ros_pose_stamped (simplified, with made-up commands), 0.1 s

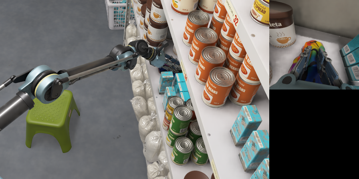R 534 1146 611, 60 58 -55, 70 -72 0, 26. Camera 1034 -55 1943, -33 54 -77, 80 60 8
pose: {position: {x: 0.5336, y: 1.1456, z: 0.6111}, orientation: {x: -0.816, y: -0.332, z: -0.438, w: 0.177}}
gripper: {position: 0.0260}

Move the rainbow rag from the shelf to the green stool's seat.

pose: {position: {x: 0.5327, y: 1.1451, z: 0.6088}, orientation: {x: -0.816, y: -0.332, z: -0.438, w: 0.177}}
gripper: {position: 0.0171}
